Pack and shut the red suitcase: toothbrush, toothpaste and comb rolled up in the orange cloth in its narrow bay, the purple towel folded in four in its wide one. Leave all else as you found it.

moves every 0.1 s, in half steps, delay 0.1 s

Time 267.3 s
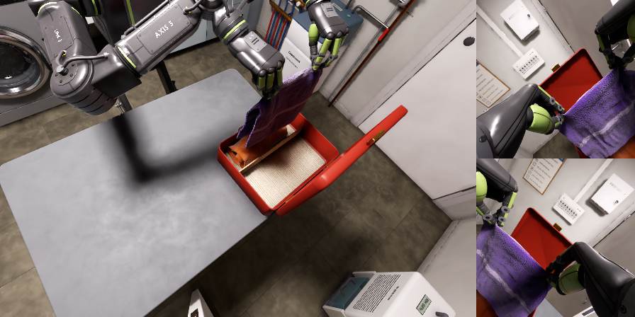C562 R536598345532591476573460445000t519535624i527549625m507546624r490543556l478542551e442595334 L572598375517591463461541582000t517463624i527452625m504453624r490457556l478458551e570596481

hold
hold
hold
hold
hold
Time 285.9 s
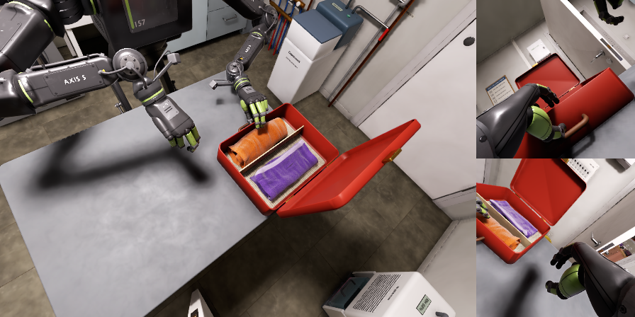C562 R488639333514598489575482436033t515523625i524570626m506571625r490540566l478539559e391603326 L544666371534560427475580555044t515480624i523420625m506421625r490459566l478461559e554644488

L502544498t503528498
L502546498t503530497
Lt503532497
Lt504533496
Lt505532496
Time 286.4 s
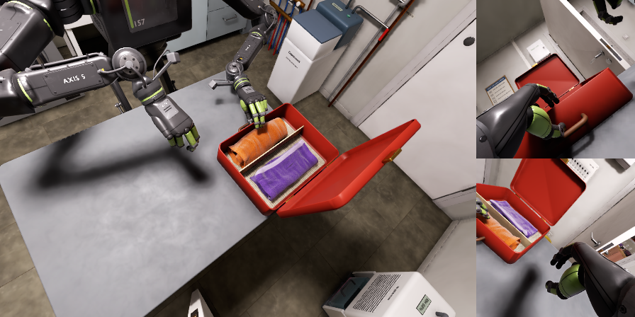C562 R487639333514598489575482436033t515523625i524570626m506571625r490540566l478539559e391603326 L544666371533560427476580555043t514478625i523420625m506421625r490459566l478461559e554644488

Lt505531497
Lt505530497
Lt506528498
L506546496t506526498
Lt507524498
Lt507524498
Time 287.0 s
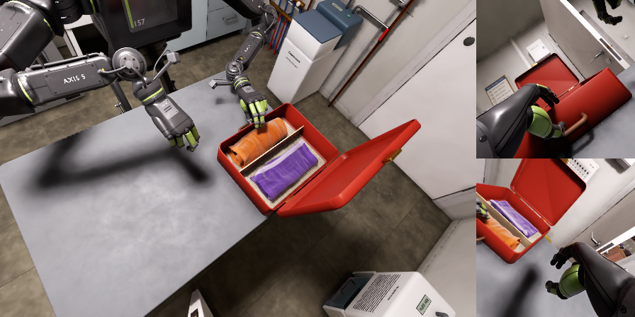C562 R487639333514598489575482436033t514523625i524570626m506571625r490540566l478539559e391603326 L543666372533561428475580555040t516475624i523420625m506421625r490459566l478461559e554644488

Lt506524498
L504536492
L504526492t504526500
L502512494
L502494496
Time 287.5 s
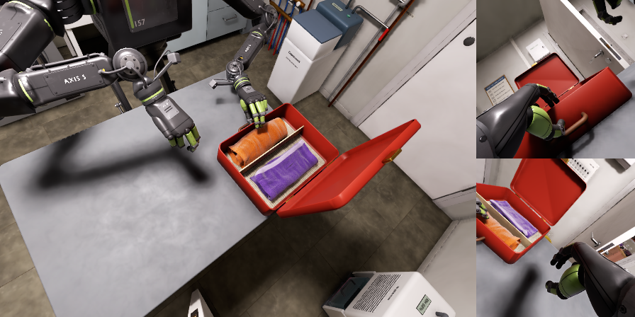C562 R488639333514598489575482436033t515523625i524570626m506571625r490540566l478539559e391603326 L544666372533561428475579556039t518474621i523420625m506421625r490459566l478461559e554644488

L502470496t502522500
L502448496t501517500e514482493
L509430488t499506500
L519422479t496493502
L532420464502500500500t495489502
